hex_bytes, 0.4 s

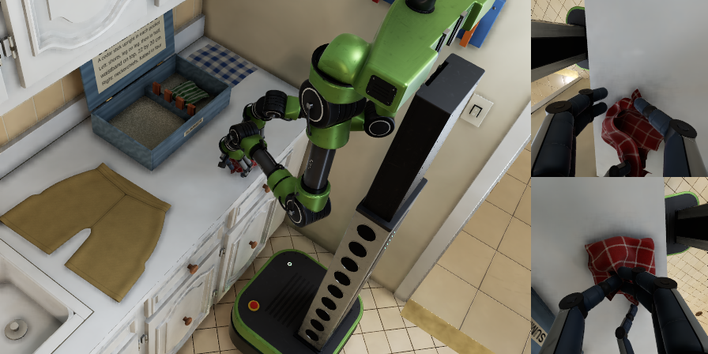R 171 1471 1378, -1 100 -4, 73 -2 -68, 0, tips 0 -6 142, 12 6 144, -12 6 144. L 137 1505 1267, 29 96 4, -82 23 52, 37, tips 0 29 146, 12 -24 147, -12 -24 147. Base. Camera 1539, 12 77 63, 99 -15 0

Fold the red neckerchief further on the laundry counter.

9208347F48018138A6FEF80080080080080080080080080078B85773177588A89BB7C8007D17FE800800800800800800800800800
